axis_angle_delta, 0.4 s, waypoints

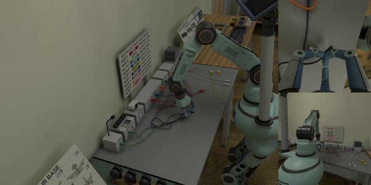R 345 95 847, -30 -23 -93, -90 39 20, 1, tips 0 -9 133, 7 4 129, -7 7 134. Base. Camera -65 1486 1977, 40 -73 -55, -90 -42 -9

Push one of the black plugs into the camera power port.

position: -3.7 10.8 0.9; rotation: 0.52 -0.38 -0.76 9.2; gripper: 0.0; thumb: 0.0 1.0 -0.7; index: -0.8 -0.4 -0.5; middle: 1.5 -1.1 -1.2
base: 0.0 0.0 0.0
